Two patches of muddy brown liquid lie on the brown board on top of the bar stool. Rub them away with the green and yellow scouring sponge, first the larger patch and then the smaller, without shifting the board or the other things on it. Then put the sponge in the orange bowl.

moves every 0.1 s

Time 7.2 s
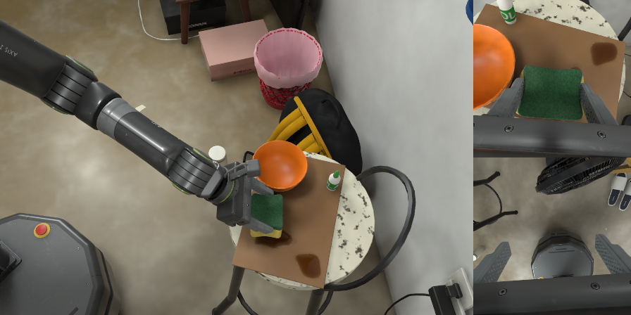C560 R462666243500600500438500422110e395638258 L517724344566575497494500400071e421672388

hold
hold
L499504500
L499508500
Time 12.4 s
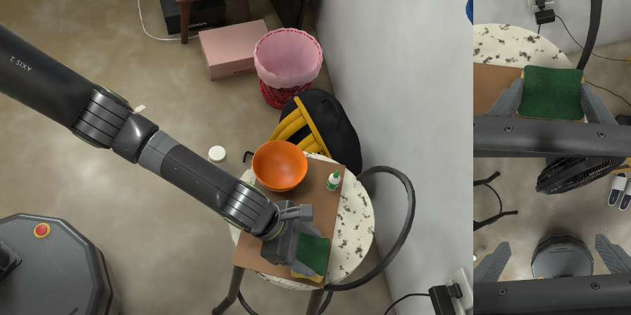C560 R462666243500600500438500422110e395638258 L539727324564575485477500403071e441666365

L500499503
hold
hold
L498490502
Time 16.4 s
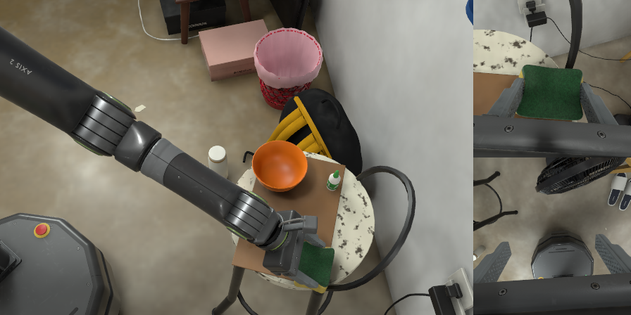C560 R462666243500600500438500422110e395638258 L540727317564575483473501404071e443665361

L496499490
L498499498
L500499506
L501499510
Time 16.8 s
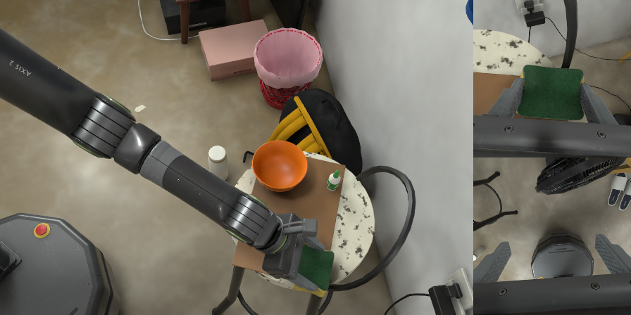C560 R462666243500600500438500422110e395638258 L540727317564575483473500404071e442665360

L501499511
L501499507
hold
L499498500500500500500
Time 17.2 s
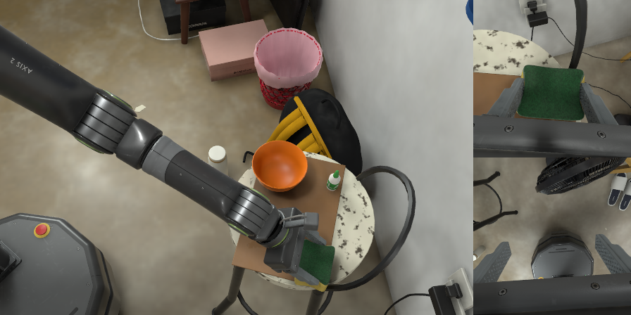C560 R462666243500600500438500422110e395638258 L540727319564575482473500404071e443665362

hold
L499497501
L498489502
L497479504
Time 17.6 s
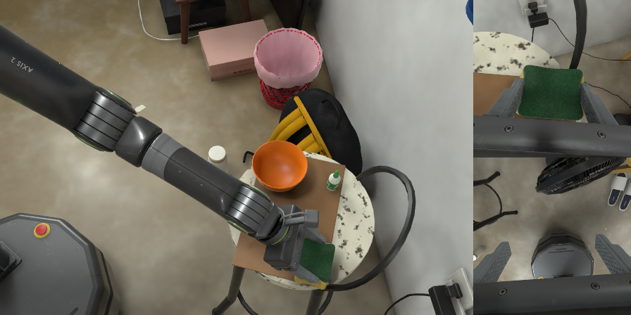C560 R462666243500600500438500422110e395638258 L540724320564575482473500404071e442665363

L497468506500499500500
L496463511500497500500
L492468524500496500500
L487479537500496500500
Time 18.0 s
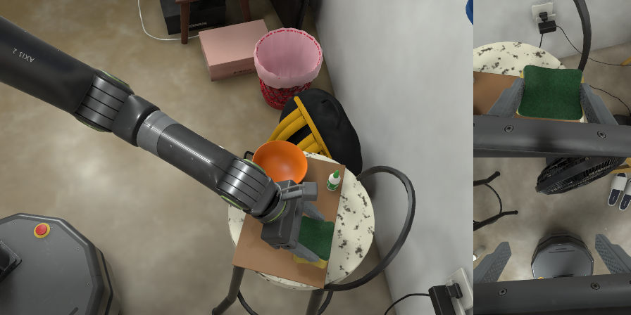C560 R462666243500600500438500422110e395638258 L537711328564575485478500403071e441665373

L485489546500496500500
L485495549500496500500
L485498549500496500500
L484499549500496500500
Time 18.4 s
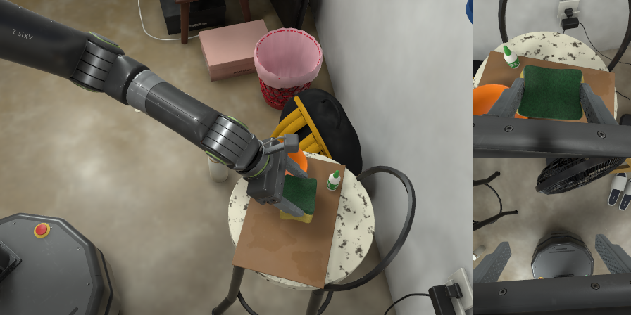C560 R462666243500600500438500422110e395638258 L531709350565575489484500401071e435663393

L484499549500496500500
L485499548500497499500
L487499539500498499500
L490499529500498500500
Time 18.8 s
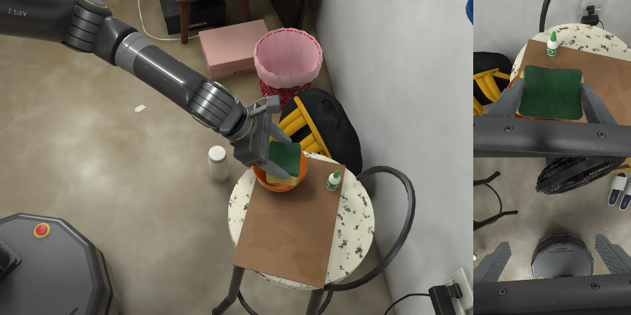C560 R462666243500600500438500422110e395638258 L525709369566575492488500401071e429656411

L495499515
hold
hold
L498510500
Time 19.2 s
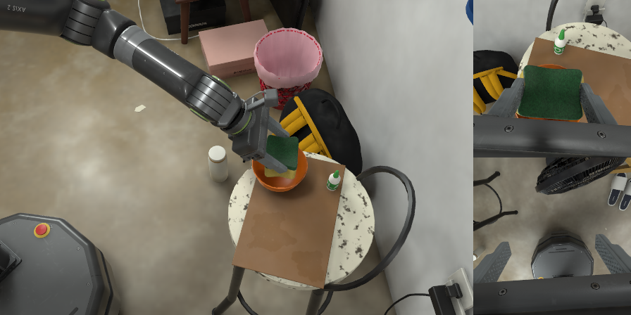C560 R462666243500600500438500422110e395638258 L525710371566575493489500401071e428654414

L498520500
L499520500
L499514500500500500530
L499507500
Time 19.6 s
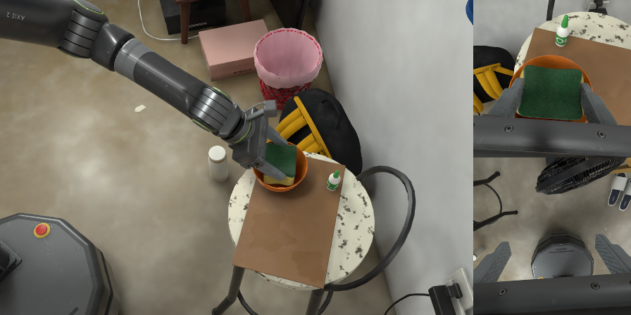C560 R462666243500600500438500422110e395638258 L525718371565575493489500401071e426658410

hold
hold
hold
hold
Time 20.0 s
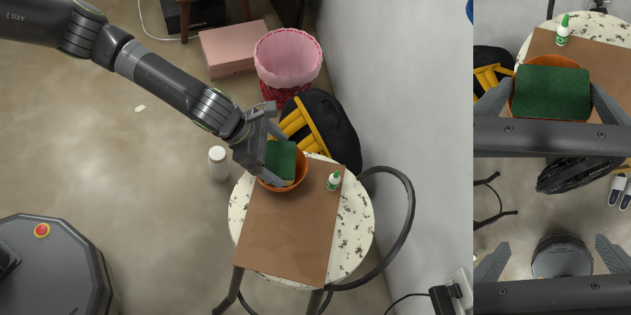C560 R462666243500600500438500422110e395638258 L525718371565575493489500401101e426659410

L498498500
L498492500
L499485500
L500484500
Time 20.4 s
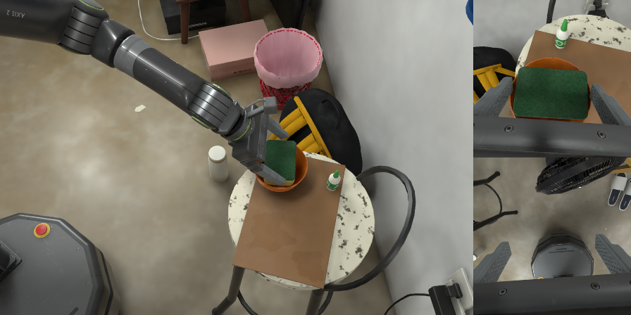C560 R462666243500600500438500422110e395638258 L525715371565575493489500401101e427657411

L501486499
L500491499
hold
hold
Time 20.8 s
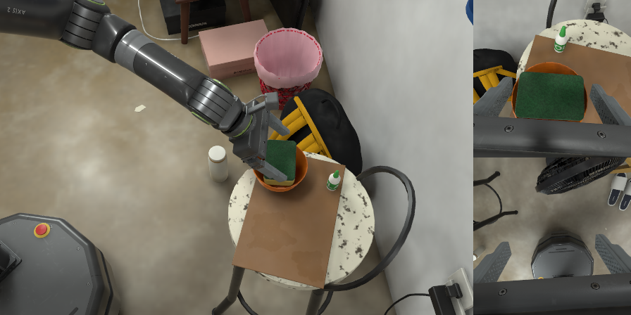C560 R462666243500600500438500422110e395638258 L525712371565575493489500401101e428656413

L499499500500500499460
L499499500500500500460
L499499500500500500460
L499498500
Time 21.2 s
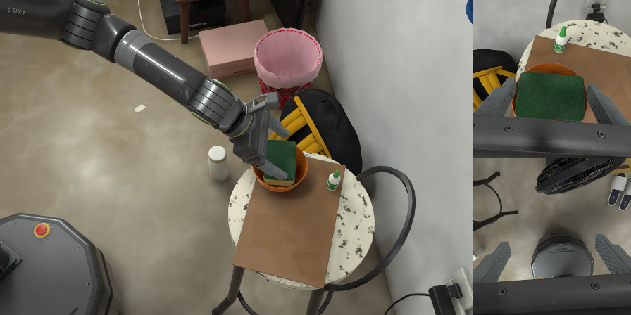C560 R462666243500600500438500422110e395638258 L525712371565575492489500401084e428656413

L498499500500500500460
L499499500500500500469
L499498500
hold
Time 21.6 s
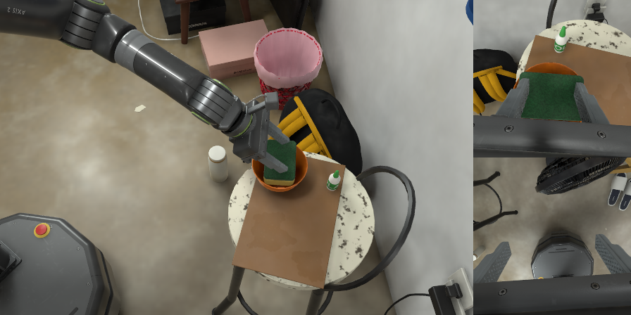C560 R462666243500600500438500422110e395638258 L525712371565575492489500401051e428656413

hold
hold
L499500500
L499505500
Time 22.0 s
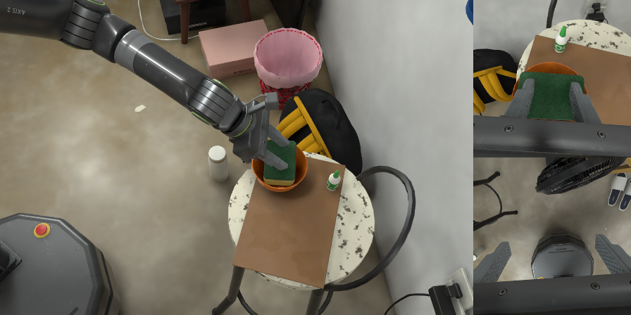C560 R462666243500600500438500422110e395638258 L525712371565575492489500401046e428656413

L499511500
L499513500
L499513499
L498510500
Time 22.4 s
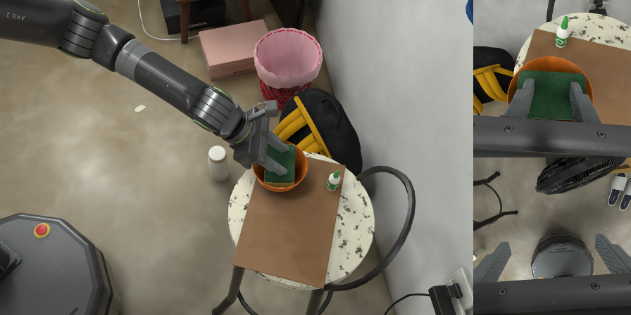C560 R462666243500600500438500422110e395638258 L525718371565575492489500401045e427658410

L498508500
hold
hold
L499500500
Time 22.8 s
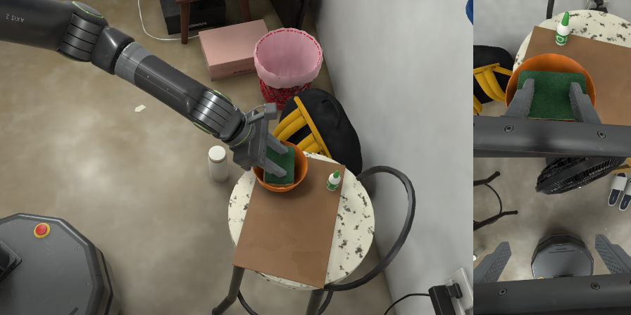C560 R462666243500600500438500422110e395638258 L525720371566575492489500401045e426659409

hold
L499498500
L499488500
L497476500500500500521
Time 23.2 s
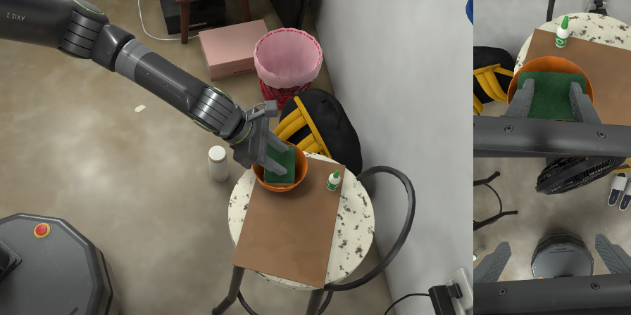C560 R462666243500600500438500422110e395638258 L525717371565575492489500401046e427658410

L492463499
L485456499500500500540
L474459499500500500540
L464467498500500500536
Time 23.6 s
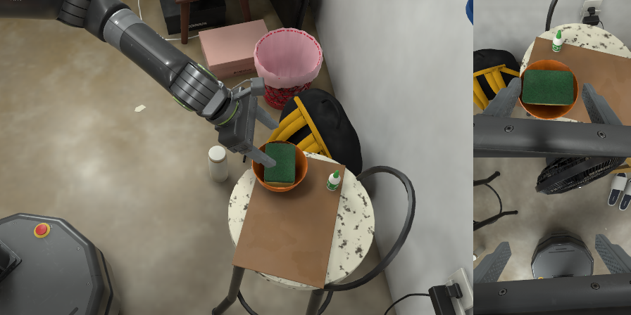C560 R462666243500600500438500422110e395638258 L517700371566575493489500401086e426649421

L465475497
L472482498
L485490499
L495497499
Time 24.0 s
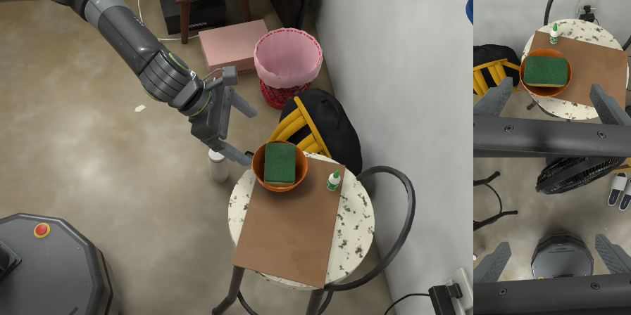C560 R462666243500600500438500422110e395638258 L507693370566575492489500401100e422643428

hold
hold
hold
hold
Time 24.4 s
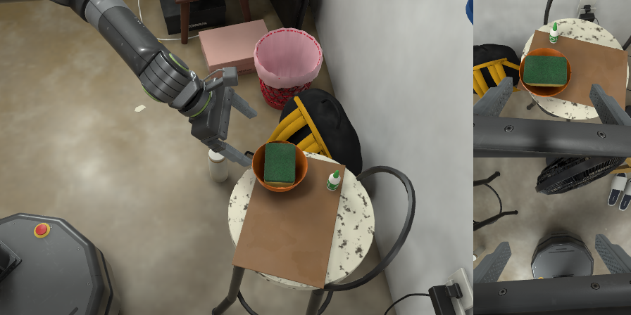C560 R462666243500600500438500422110e395638258 L507693370565575492489500401100e422643428

hold
hold
hold
hold
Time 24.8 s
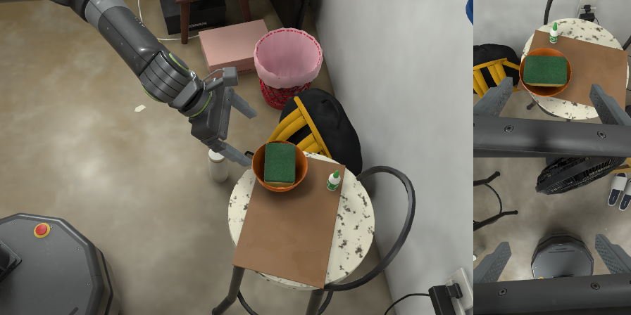C560 R462666243500600500438500422110e395638258 L507694370565575492489500401100e422643428

hold
hold
hold
hold
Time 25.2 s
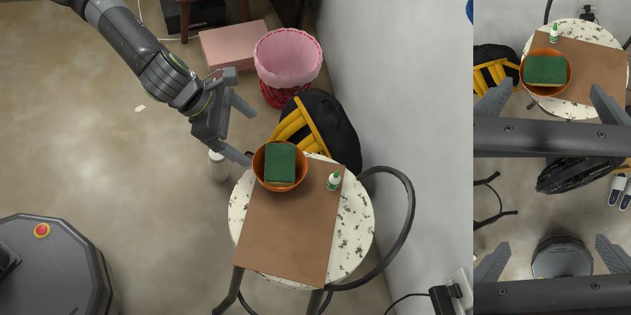C560 R462666243500600500438500422110e395638258 L507694370565575492489500401100e422643428

hold
hold
hold
hold
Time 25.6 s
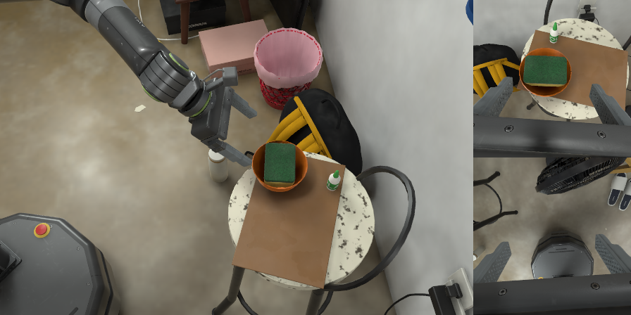C560 R462666243500600500438500422110e395638258 L507694370565575492489500401100e422643428

done
